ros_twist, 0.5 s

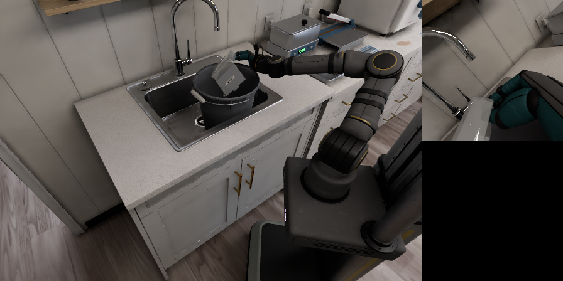R 423 -428 1082, 98 -6 -19, -9 -99 -14, 0, tips 11 34 104, 17 42 105, 1 45 105. Camera 320 512 1582, 14 -68 -72, -98 -18 -2

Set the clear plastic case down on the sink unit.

twist: {linear: {x: -0.005, y: 0.001, z: -0.021}, angular: {x: 0.32, y: -0.32, z: -0.07}}
gripper: {position: 0.000}
thumb: {thumb_x: 0.000, thumb_y: 0.000, thumb_z: 0.000}
index: {index_x: 0.000, index_y: 0.000, index_z: 0.000}
middle: {middle_x: 0.000, middle_y: 0.000, middle_z: 0.000}
